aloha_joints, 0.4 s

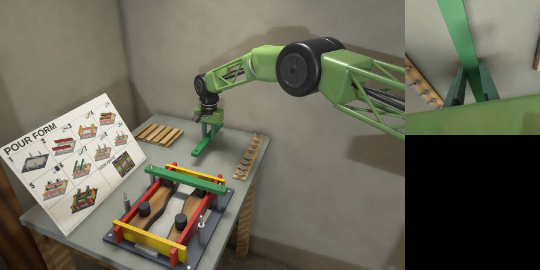R joints 8 81 37 0 62 -123, 1166 -150 48, 0 0 -100, 90 44 0, 27. Torso joints 862. Base. Camera 416 516 663, 66 -55 -51, -65 -76 0
[0.134, 1.410, 0.652, -0.003, 1.078, -2.154, 0.26, 0.862, 0.000, 0.000, 0.000]

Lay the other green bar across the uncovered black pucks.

[0.113, 1.307, 0.798, -0.003, 1.034, -2.034, 0.00, 0.862, 0.000, 0.000, 0.000]
